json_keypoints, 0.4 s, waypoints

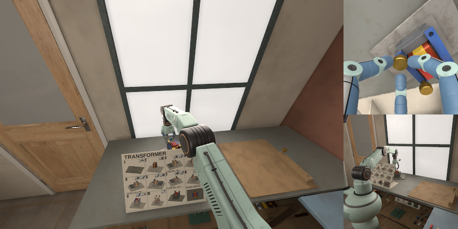R 673 145 120, 0 0 -100, -72 -69 1, 25, tips 0 -21 146, 17 10 146, -17 10 146. Base. Camera 57 198 734, 84 -11 -53, -13 -99 0
{"arm": {"points": [673.7, 145.3, 240.4, 689.4, 160.3, 120.3, 657.1, 129.2, 120.5], "thumb": [0.0, -20.9, 146.1], "index": [17.3, 10.1, 146.0], "middle": [-17.4, 10.3, 145.8]}, "base": [0.0, 0.0, 0.000]}

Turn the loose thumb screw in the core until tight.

{"arm": {"points": [674.4, 144.9, 240.5, 675.7, 168.8, 120.4, 671.2, 119.6, 120.7], "thumb": [0.0, -23.1, 146.7], "index": [19.5, 11.6, 146.5], "middle": [-19.5, 11.7, 146.1]}, "base": [-0.1, -0.8, 0.000]}
